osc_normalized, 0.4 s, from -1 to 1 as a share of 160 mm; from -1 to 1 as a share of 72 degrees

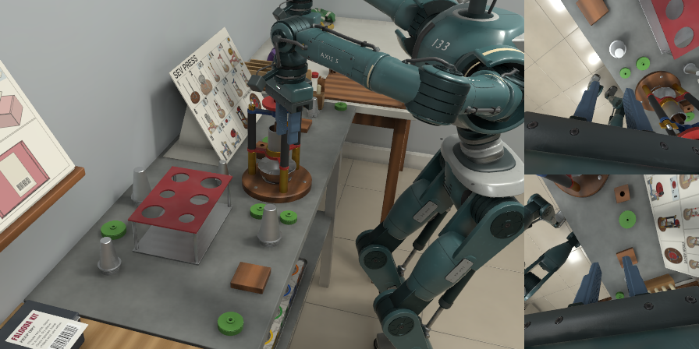R 408 -224 282, 0 1 -100, 86 -51 0, 32. L 480 233 283, 1 0 -100, 40 -92 0, 36. Base. Camera 598 1271 828, -5 -85 -53, -100 6 1

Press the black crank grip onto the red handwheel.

done
